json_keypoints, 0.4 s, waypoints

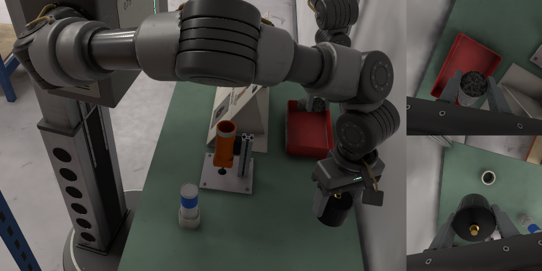R 632 -268 1073, 0 0 -100, -81 -58 0, 59. L 584 183 949, 4 -5 -100, -91 -42 -1, 41. Base. Camera 514 -793 1704, -19 69 -70, 96 29 2
{"right": {"points": [631.6, -268.1, 1193.1, 663.7, -244.7, 1073.2, 599.6, -290.7, 1073.0]}, "left": {"points": [579.1, 188.6, 1068.8, 555.8, 169.6, 948.6, 611.5, 195.6, 949.4]}, "base": [0.0, 0.0, 0.000]}

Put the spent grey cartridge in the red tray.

{"right": {"points": [631.5, -267.6, 1193.5, 659.7, -247.2, 1073.5, 604.0, -288.1, 1073.4]}, "left": {"points": [578.8, 211.2, 1048.1, 559.1, 196.6, 927.8, 606.1, 218.1, 928.6]}, "base": [0.1, 0.0, 0.000]}
